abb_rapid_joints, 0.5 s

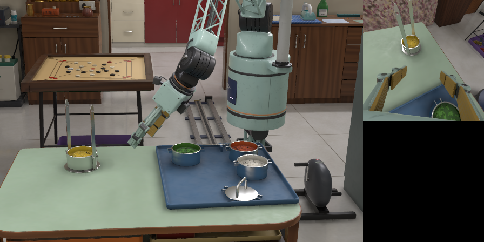R joints -57 58 81 -46 53 128, 690 651 115, 46 -34 -82, -62 -78 -2, 117. Torso joints 163. Base. Camera 996 2350 785, -24 -91 -34, -97 25 1
MoveAbsJ [-56.7,57.9,81.1,-45.7,53.4,127.8], vmax, fine, tool0;
g_MoveTo 117.5;
Set_torso [162.9];
Set_base [0.0,0.0,0.0];

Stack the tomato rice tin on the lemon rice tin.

MoveAbsJ [-62.1,50.7,94.8,-42.8,43.5,124.7], vmax, fine, tool0;
Set_base [0.0,0.1,0.0];
